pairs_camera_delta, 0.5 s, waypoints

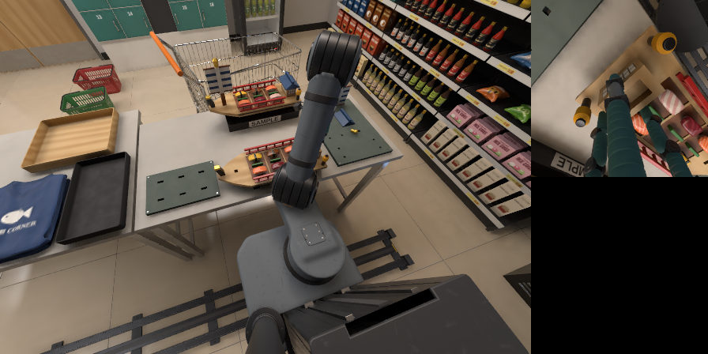R 201 -152 840, -1 53 85, 28 82 -51, 58. Base. Camera 726, 0 -53 -85

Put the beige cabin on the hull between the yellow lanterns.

position x=+0 y=+0 z=+0 rotation rx=+0.1 ry=-0.4 rz=+0.3 grip=+11 | base forward=+0 left=+0 turn_left=+0.0
